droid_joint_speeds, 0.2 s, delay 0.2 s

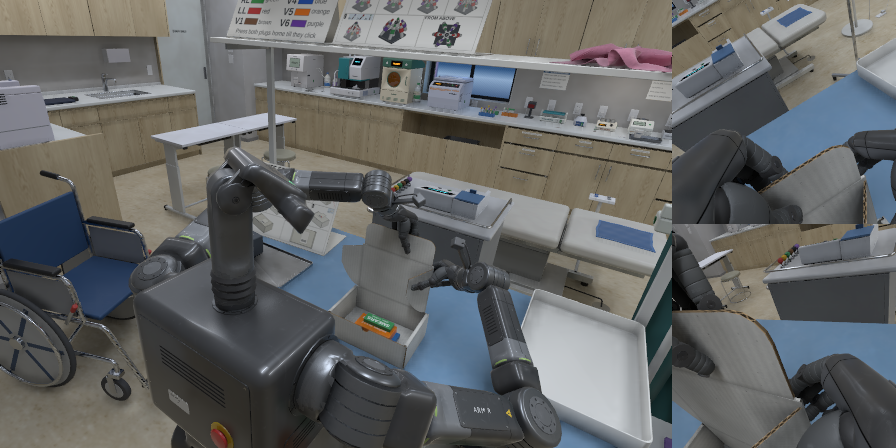R joints 58 40 -43 89 88 -58 39, 559 -106 178, -19 77 -61, 98 19 -6, 59, tips 17 5 124, 21 80 125, 4 79 125, -12 80 122, -28 83 110. L joints 110 13 -94 79 78 -68 72, 567 -58 259, -2 -21 -98, -100 7 0, 0, tips 17 -40 124, 25 -52 125, 4 -51 125, -12 -50 121, -26 -49 109. Torso joints 306. Base. Camera -323 -386 788, 75 48 -45, 55 -83 4

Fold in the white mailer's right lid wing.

[0.20, 0.07, -0.09, 0.05, -0.13, -0.24, 0.01, 0.38, -0.003, 0.010, 0.000, 0.000, 0.000, 0.000, 0.000, 0.000, 0.000, 0.000, 0.000, 0.000, 0.000, 0.000, 0.000, 0.01, -0.01, 0.02, -0.05, 0.06, -0.05, -0.03, 0.98, 0.002, 0.005, 0.001, -0.002, -0.013, 0.001, -0.001, -0.010, 0.000, -0.001, -0.010, 0.001, -0.003, -0.014, 0.000, 0.000, 0.000, 0.000, 0.00]
